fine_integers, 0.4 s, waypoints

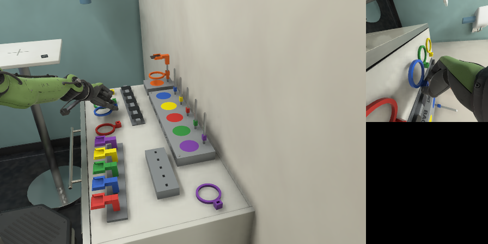R 378 -387 36, 53 -52 -67, 70 71 0, 5, tips 15 32 124, 16 60 125, 7 44 65, -10 42 57. Base. Camera -359 -1097 602, 73 41 -54, 49 -87 0
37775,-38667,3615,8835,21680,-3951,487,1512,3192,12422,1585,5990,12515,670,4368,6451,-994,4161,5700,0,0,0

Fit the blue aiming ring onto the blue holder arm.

37800,-38675,5096,8746,21877,-3976,0,1610,4370,12102,1704,4984,12200,667,4462,6349,-993,4236,5637,10,0,4
